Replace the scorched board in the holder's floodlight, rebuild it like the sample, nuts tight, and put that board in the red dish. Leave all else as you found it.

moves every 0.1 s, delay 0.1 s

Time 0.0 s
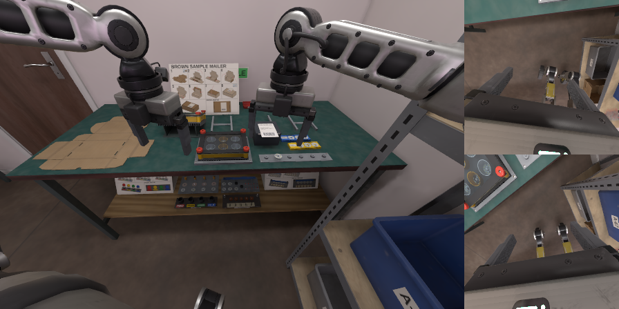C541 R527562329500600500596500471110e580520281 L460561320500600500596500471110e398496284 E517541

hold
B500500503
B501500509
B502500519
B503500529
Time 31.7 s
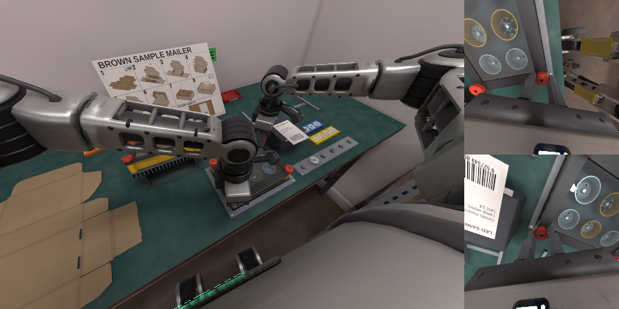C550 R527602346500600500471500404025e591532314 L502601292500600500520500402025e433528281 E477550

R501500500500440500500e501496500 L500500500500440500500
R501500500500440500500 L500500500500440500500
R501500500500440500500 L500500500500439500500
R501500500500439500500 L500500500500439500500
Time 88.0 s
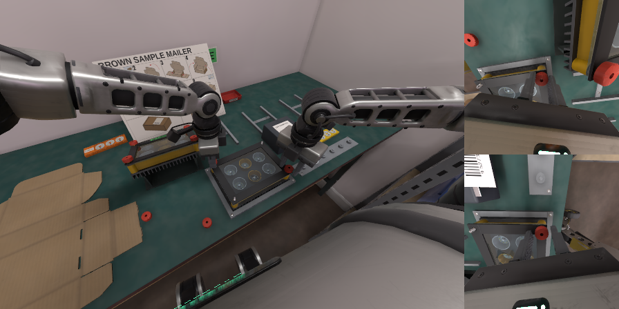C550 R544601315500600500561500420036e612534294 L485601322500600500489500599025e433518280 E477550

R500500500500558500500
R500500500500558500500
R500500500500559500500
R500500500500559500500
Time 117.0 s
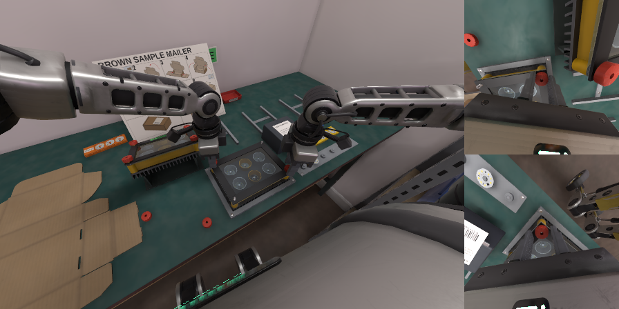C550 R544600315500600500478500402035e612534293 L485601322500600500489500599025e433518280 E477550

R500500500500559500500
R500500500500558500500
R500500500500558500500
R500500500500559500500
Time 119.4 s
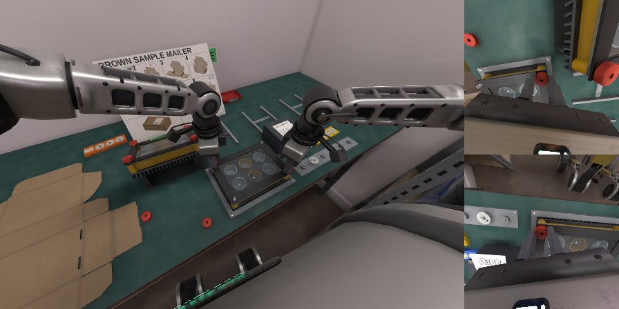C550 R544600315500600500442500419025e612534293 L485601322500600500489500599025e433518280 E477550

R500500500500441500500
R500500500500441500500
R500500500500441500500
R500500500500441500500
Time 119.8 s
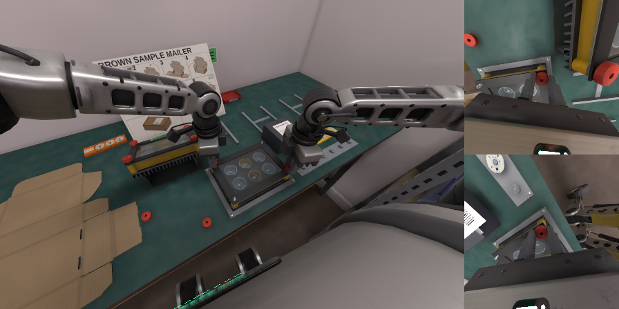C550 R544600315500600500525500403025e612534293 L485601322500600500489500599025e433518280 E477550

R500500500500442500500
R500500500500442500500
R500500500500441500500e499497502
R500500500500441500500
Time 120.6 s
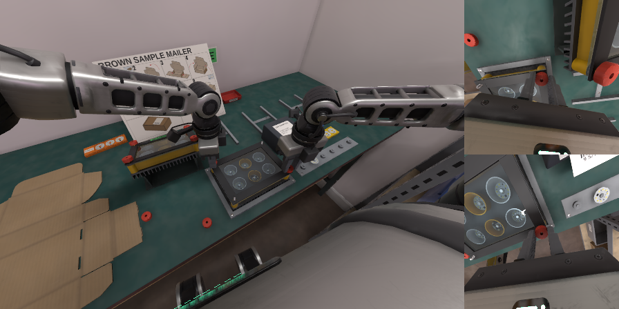C550 R544600315500600500591500542025e612534293 L485601322500600500489500599025e433518280 E477550

R500499500500466499500
R500498500500487499500
R500498500
hold
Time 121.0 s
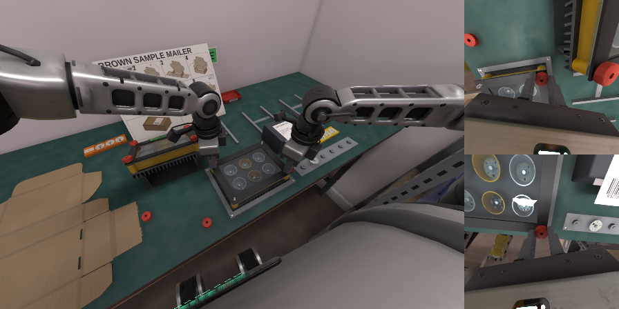C550 R544600315501600500566500575025e612534294 L485601322500600500489500599025e433518280 E477550

hold
R500496500500501500500 L500497500500506500500
R500493500500502500500 L500493500500514500500
R500490500500503500500 L500489500500524500500
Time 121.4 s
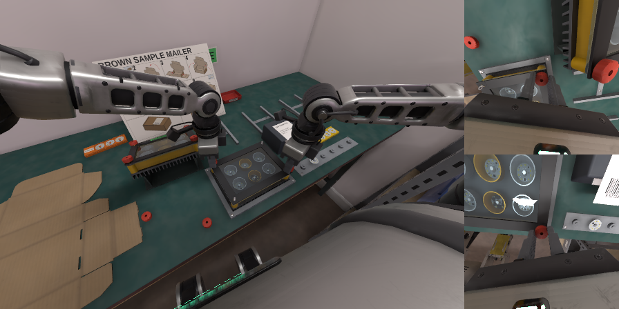C550 R544599315501600500567500574025e612534294 L485600322500600500495500600025e433518280 E477550

R495488499500504500500 L498487496500533500500
R472490495500504500500e481500525 L484490478500538500500e475489491
R447495491500504500500e460503546 L468495459500541500500e458485483
R437498489500505500500 L462498451500542500500e452488478
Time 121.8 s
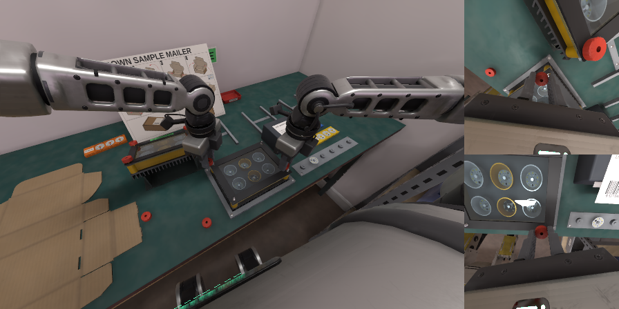C550 R536594314500600500571500570025e609533298 L480596315500600500543500590025e427516278 E477550

R440500488500505500500 L464499451499542500500e456492476
R443500489500505501500 L466500452499542500500e460494474
R443500490500505501500 L465500453499541501500e461495471
R443499490500505501500 L465501453499541501500e462496468
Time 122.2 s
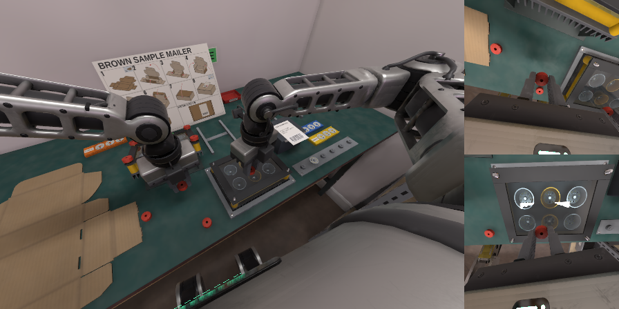C550 R510594309501600500576499565025e585536317 L465595295501600500588499547025e407511268 E477550

R443500489500505501500 L465501453499542500500e465498465
R443500489500504501500 L467503456499542500500e466500463
R444501489500504500500 L471506460500542501500e472503466
R450505491500505500500 L479515471500542501500e482508478
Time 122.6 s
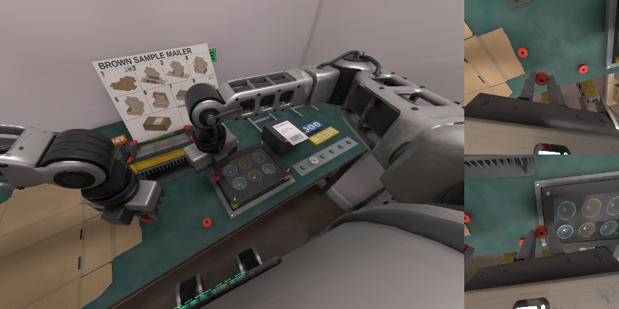C550 R486594305501600500580500560025e558538325 L451596275500600500599500487025e392510253 E477550

R460510493500505501500 L488524483499542500500e492512493
R475521496500505501500 L495532493499541500500
R488529498500505501500 L498534498500539500500e500527508
R496533500500504501500 L499530500500533501500e498530506
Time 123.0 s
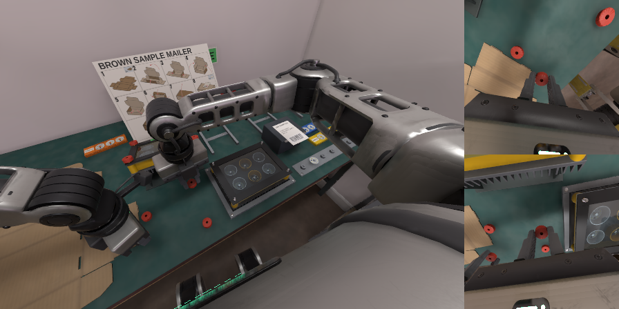C550 R471601302501600499585500553025e540541324 L446607269500600499573500432025e387515248 E477550

R499533500500504500500 L500523500500524500500e497529501
R501527500500503500500 L500514500501513500500
R500519500 L500507500501505500500
R501510501501501500500
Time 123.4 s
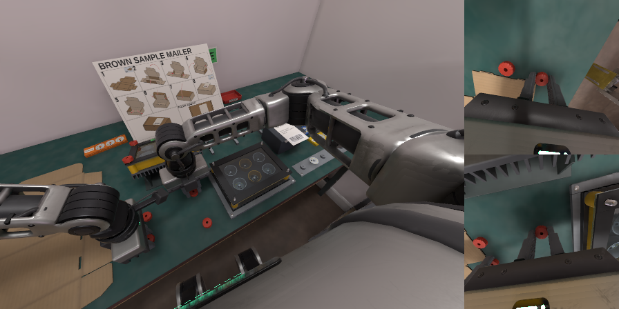C550 R471613302501600499587500549025e539548323 L446616269500600500549500413025e386527249 E477550

R500504500
R500501500500500500500 L500500500
hold
hold
R500500500500500500511 L500500500500500500512
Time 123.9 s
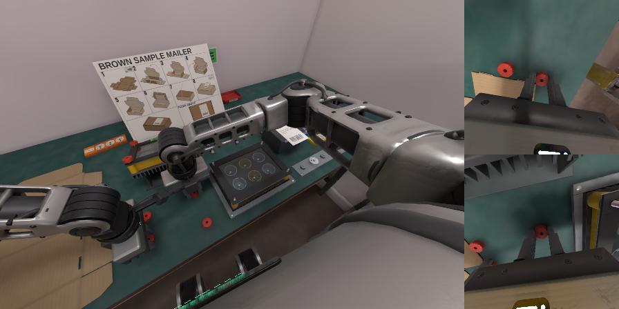C550 R470615302500600500588500548025e539549322 L446616269500600500549500413025e386527249 E477550

hold
hold
hold
R500497500 L500497500
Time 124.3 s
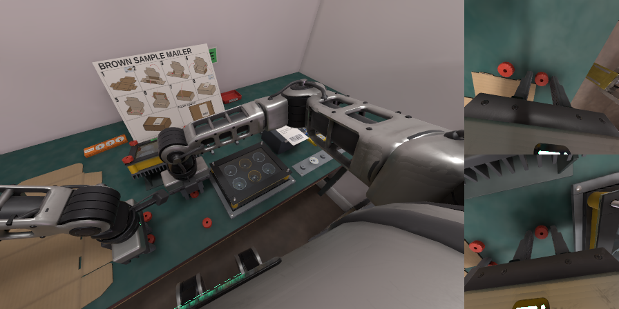C550 R470615302500600500588500548036e539549322 L446616269500600500549500413037e386527249 E477550

R500491500 L500492500
R500481500 L500484500
R501471500 L500476500
R506468502500503500505 L503473502500500500503
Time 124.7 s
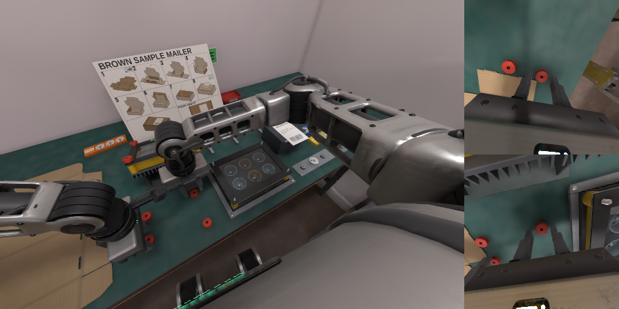C550 R470609302500600500588500548036e539547323 L446611269500600500549500413037e386525248 E477550

R515471506500509500500 L508476507
R528480512500516500509 L515483512500500500507
R541490517500523500500 L522491518500500499500
R550497519499528500509 L526497522500500499507
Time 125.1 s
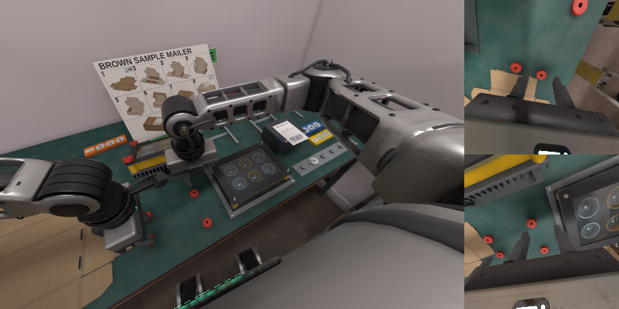C550 R479599305500600500595500533050e546541325 L451602273500600500549500413047e387519250 E477550

R553499520499530500500 L527500523e524500528
R553500521500531499509 L528500523500500499507e525500526
R554500521500531499500 L528499523
R554500521500531500509 L528499523501500499507
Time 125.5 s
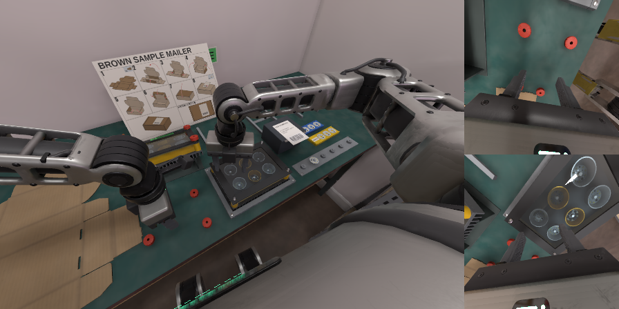C550 R502598314500600500599500488068e571540322 L463601283501600500549500413061e397518261 E477550

R554500522500530500500 L528500523
R552500522500530499507 L527500523501500499507
R549502522499531500500 L527500524
R544504522499530501500 L527500523501500499507
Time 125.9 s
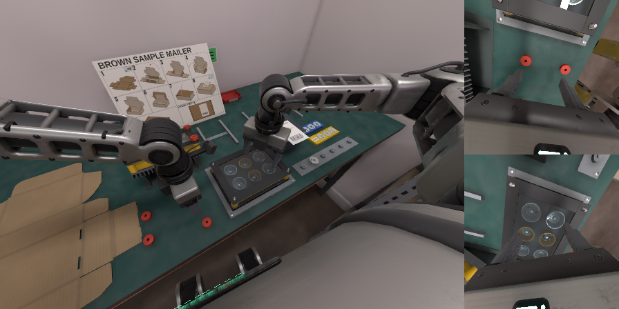C550 R525598323500600500583500445084e594538312 L474601293502600501549500413075e408521270 E477550

R539507522499529501500 L527499522e526502514
R530508519498526501500 L523500519501500499504e522502511
R521507515498520501500 L518500515e518501508
R512504510499512501500 L511500509e512501505
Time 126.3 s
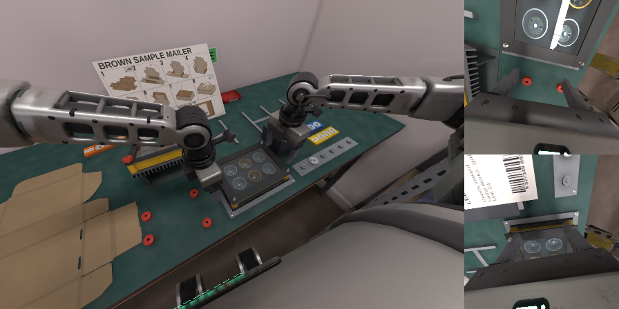C550 R540601332497600498554500416084e605536302 L485602301503600502549500413086e418523276 E477550

Le505501502
R501500501 L501500501
hold
R500500500
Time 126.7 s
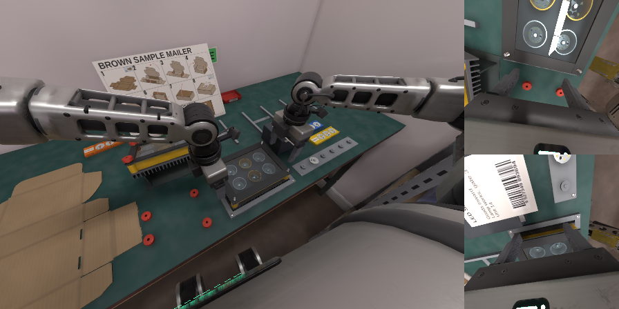C550 R542601334496600497548500412084e607536300 L487601303503600502549500413086e422523277 E477550

R500502500 L500502500
R499506499 L500506500
R498511499 L501511501
R497513499 L503513502
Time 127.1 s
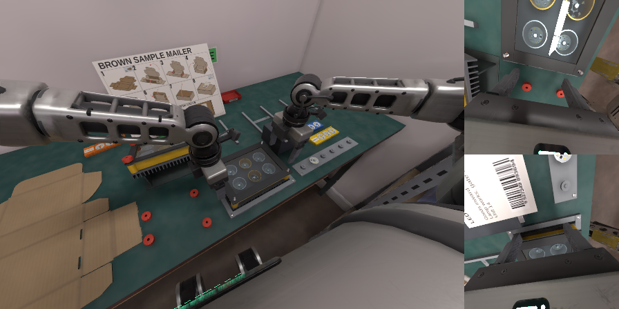C550 R542603334496600497549500413084e606536300 L487603303503600502549500413086e422524278 E477550

R496511498 L505511502
R495505496 L505506503
R494501497 L505502503
R495500498 L505500503
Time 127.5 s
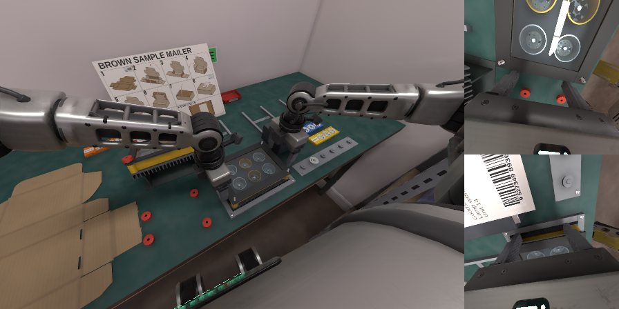C550 R540607333496600498549500413084e605538301 L489607304503600502549500413086e424527279 E477550

R495500497
hold
hold
R494498497 L505498503
R494495497 L505495503
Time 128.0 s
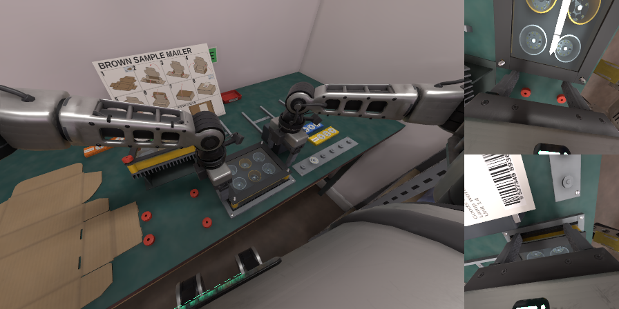C550 R540607333498600498549500413084e605538302 L489607304502600501549500413086e425527279 E477550

R494489497 L506490502
R495485497 L506484502
R495483497 L506482502
R491484495 L502482501
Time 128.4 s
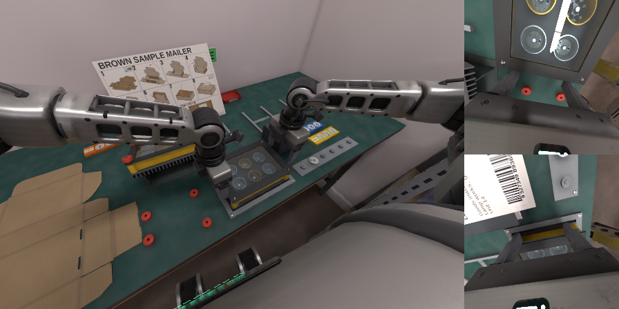C550 R540603333498600498549500413084e605537302 L489604304501600501549500413086e425525279 E477550

R474486484 L485485489e480487491
R456490472e480500520 L468489477e462486482
R447494465 L458493470e454489475
R446497464 L457496469e453491470
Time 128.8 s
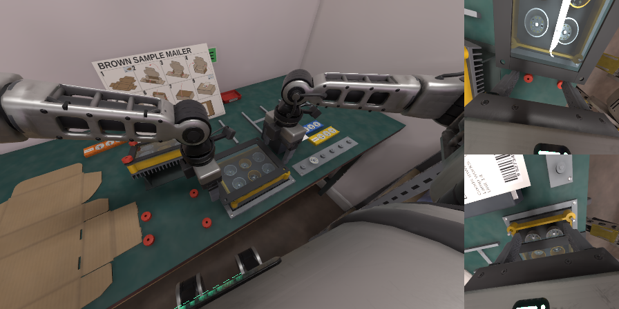C550 R532598328498600498549500413084e601537305 L481598299501600501549501413086e416520275 E477550

R447499464 L458498469
R446499464 L457498469
R446499464 L457498469
R446498464 L457498470
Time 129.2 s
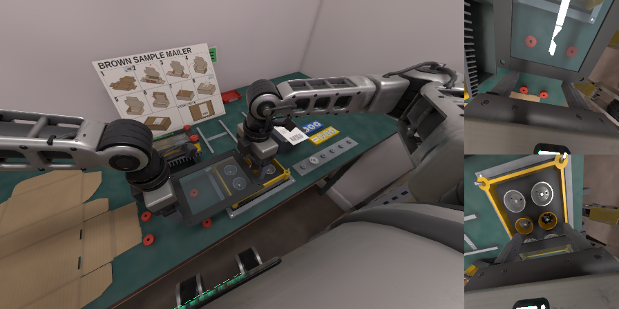C550 R512598313498600498549499413084e585540317 L460598285501600502549501413086e396518260 E477550

R448500465 L459500471e464500447
R451502467 L462502472e470502446
R459507473 L470506478e478505454
R467512479 L479512484
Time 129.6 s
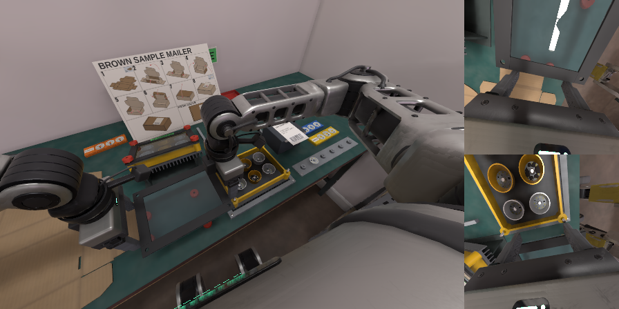C550 R492599300499600498549499413084e562544324 L441599271501600502549501413086e381518238 E477550

R478519486 L489519491
R485523491 L497523496
R490524495 L502524500
R493522497 L504522502
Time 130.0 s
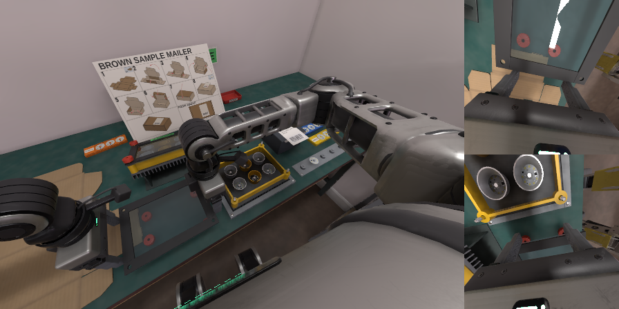C550 R484607295499600498549499413084e552549323 L433607266501600502549501413086e377523229 E477550

R494517497 L505517502e500515503
R495512497 L505512502e499516499
R494507497 L505507502
R494503497 L505503503
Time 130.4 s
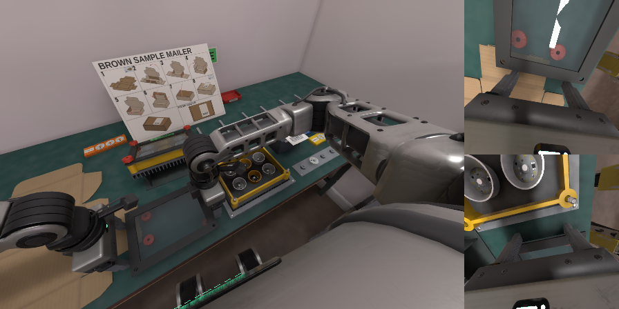C550 R484615294498600498549499413084e552553322 L433615266501600501549501413086e377529230 E477550

L505502503
hold
hold
R496501498 L503502502
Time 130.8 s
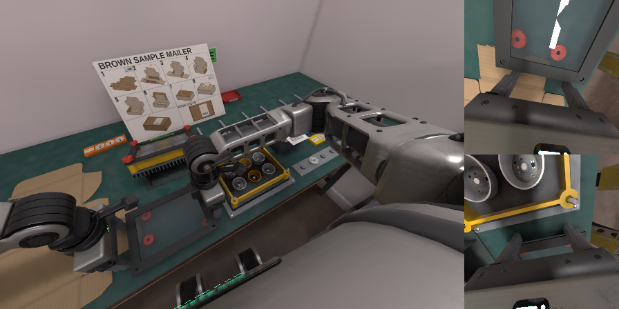C550 R484615295498600498549499413084e552553322 L433615266502600501549500413086e377530230 E477550

R498500499 L501501501
R501495501e505493502 L499496499
R503487503e507489503 L496489498
R504476503 L496477498
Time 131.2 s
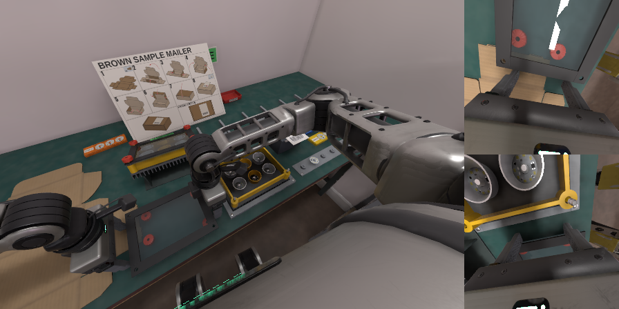C550 R484613295496600497549499413084e553552322 L432614265503600502549500413086e376529228 E477550

R504468502 L498469499
R507466503500499500500 L502466501500499500500
R513469505500497500495 L509469504499498500496
R526479511501493500500 L522478512499495500500
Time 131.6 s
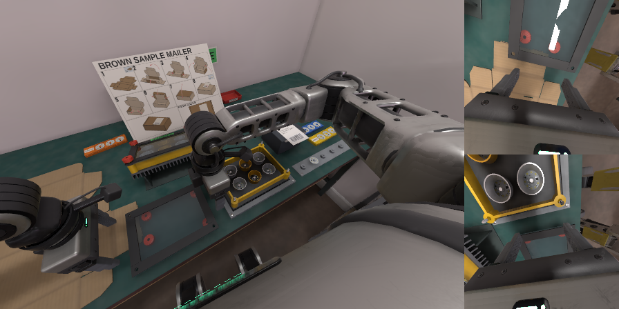C550 R487600296496600497550500413084e556546324 L432601265503600502550500413085e375524223 E477550

R538489518501490499494 L534487519500492500495e517488547
R547496522500487499500 L544495524499489500500e524491559
R552499522500486499495 L548498527499488499496e532495561
R554500523501486499500 L551500528500488499500e536499557
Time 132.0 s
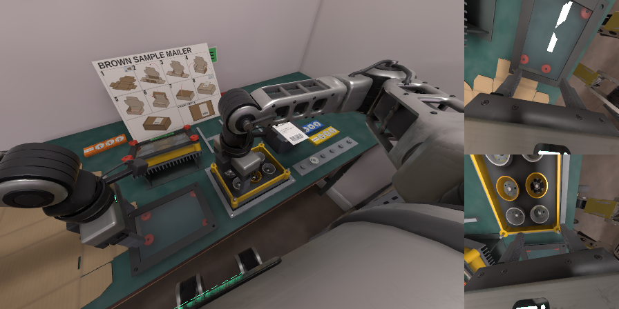C550 R504596304497600498563500422067e573541322 L448596274503600501561499421072e382519240 E477550

R554500523501486499494 L552501527500488499496e541502552
R553500523501485499500 L551501527500488499500e543503545
R553500523501485499494 L551500528500487499495
R553500523501485499500 L551499528500487499500
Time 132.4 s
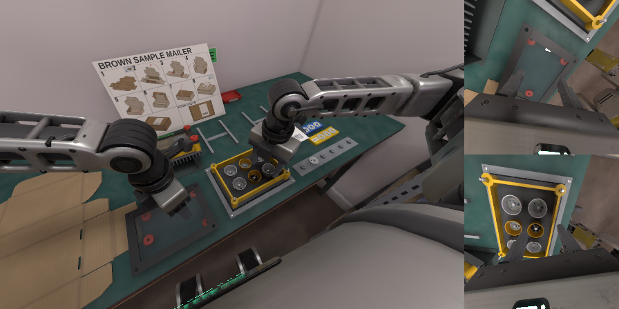C550 R527596313498600499578501437055e598536309 L470596286503600501574499433063e399519263 E477550

R553500523500485499494 L551500528500488500496
R553500523500485499500 L550500528500488500500
R553500523501486499495 L550500528500488499496e549504520
R551500522501486499500 L550500528500488499500
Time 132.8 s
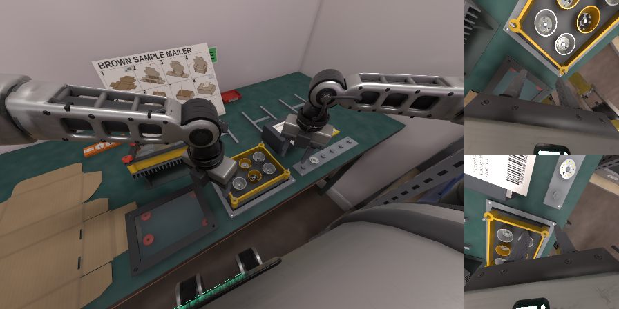C550 R550595323499600499590501456044e613533292 L492596298503600501585498448055e420522277 E477550

R546500520501487499500 L549500528500488499496
R534500515500490499500 L546503526500488500500
R521500509500494499500 L539506523500488501500
R510500505 L526508516500490502500
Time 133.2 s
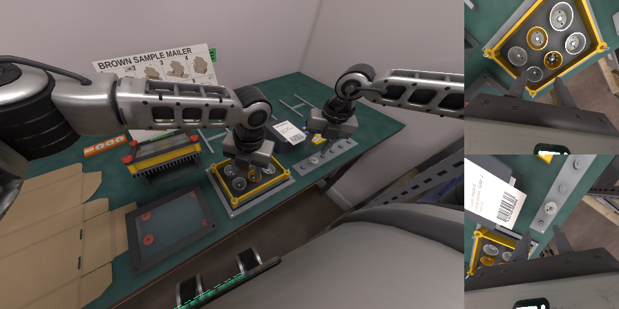C550 R567596331499600499596500471044e619530282 L513597309503600500593497464052e443526282 E477550

R503500502501499499497 L513509509499493503500
L504506505
R500500499500500500500 L500503502500499501500
hold
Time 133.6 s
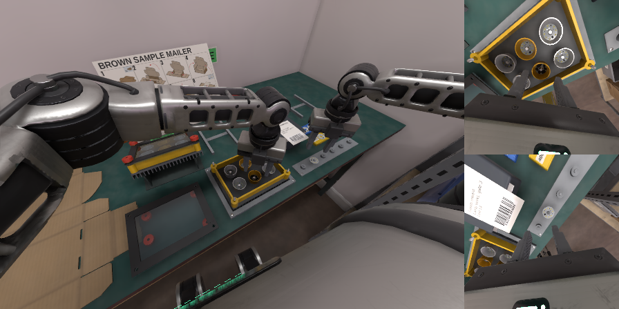C550 R569596332500600500596500473041e619530281 L518599312500600499596500473052e454530282 E477550

R500500500
hold
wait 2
Re500500501 L500503500e498507500
L500507500e499513500
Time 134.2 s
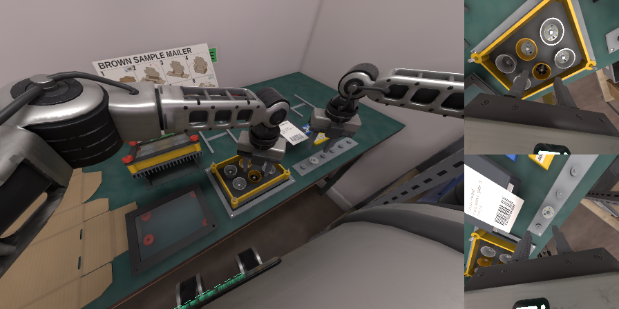C550 R569596332500600500596500472041e619530281 L518600312499600499596500473052e454530282 E477550

L500513500e498515499
L501517501e499516498
L501517501e501516498
L501514500e501514498
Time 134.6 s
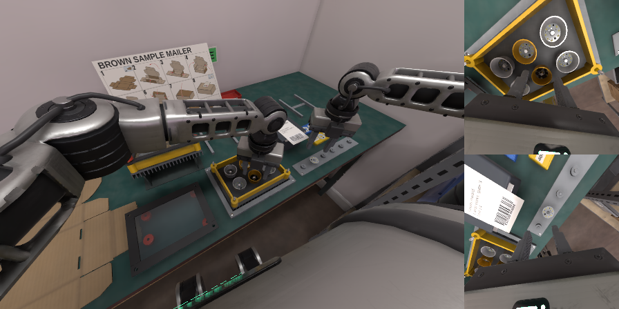C550 R569595332500600500596500472041e619530281 L518605312500600499596500473052e454536282 E477550

L500508499
hold
hold
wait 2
L500499501500500499488
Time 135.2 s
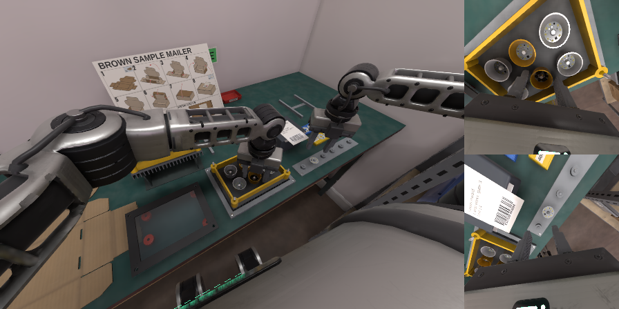C550 R569596332500600500596500472041e619530281 L518608312499600499596500473052e455540282 E477550

hold
L500499500
L501498499
L500498500
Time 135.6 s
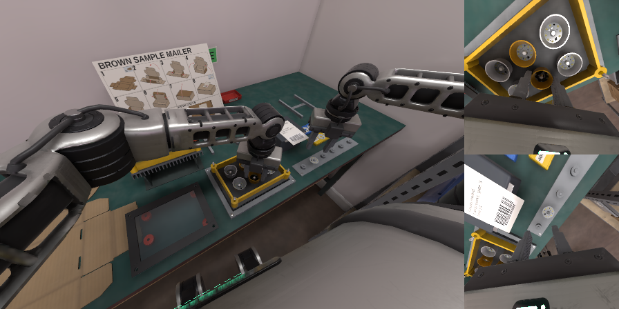C550 R569596332500600500596500472041e619530281 L518608313500600499596499473040e454540282 E477550

L500498500
L500497500
L500494500
L500489500
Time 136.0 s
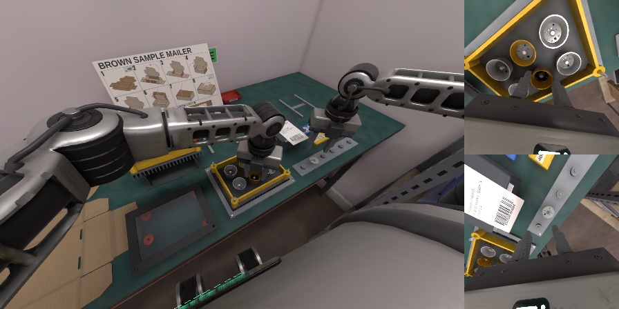C550 R569596332500600500596500472041e619530281 L518607312500600499596499473040e454539282 E477550

L500481500
R499500500 L498474499
R497500499 L487476493
R492500497 L475482486
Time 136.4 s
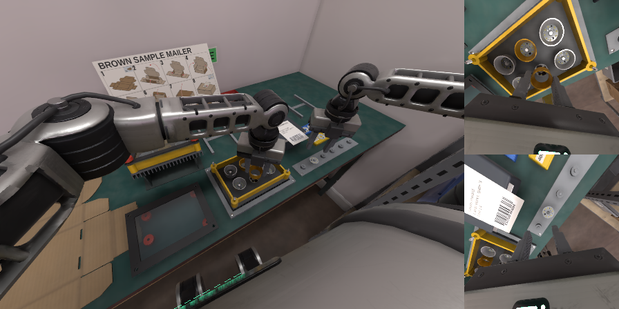C550 R569596332500600500596500472041e619530281 L518601312500600499596499473040e453535282 E477550

R480500492 L463491479e455491498
R467500488 L454497474e450491495
R456500484 L450500472
R449500481 L449500471
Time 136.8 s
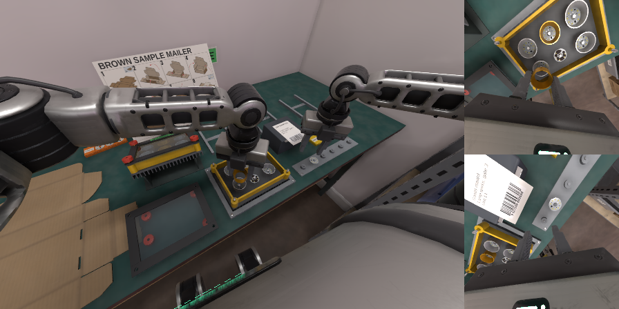C550 R563596329500600500596500472041e617531285 L506594306501600500596499473040e435531282 E477550

R446501480e477507536 L449500471
R446501480e470506539 L450501472
R446501480e464506540 L457501475
R449502480 L466501480
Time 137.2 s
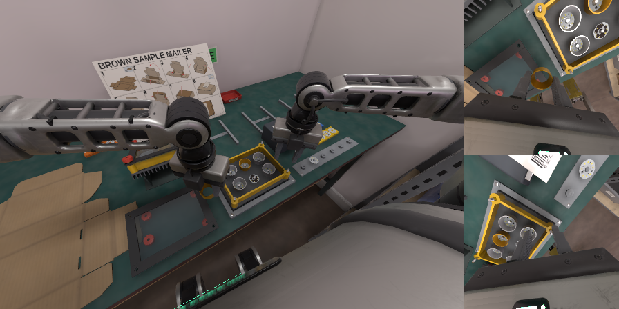C550 R538596320500600500596500472041e607534300 L482594292501600500596499473040e412530273 E477550

R458505484 L479501488500500501500
R469508488 L490501494
R483509493 L496500498
R493507498
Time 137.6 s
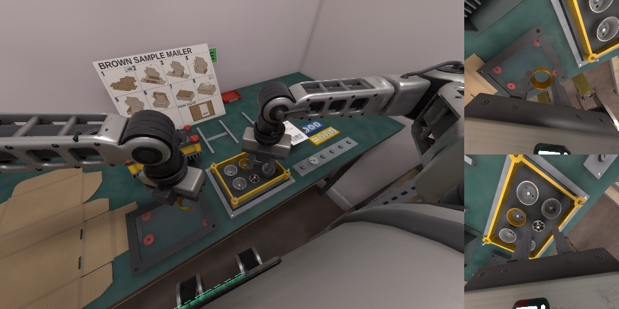C550 R520598313501600500596499472041e592538313 L472594286500600500596500473040e403529267 E477550

L500500500
R500501500
hold
hold
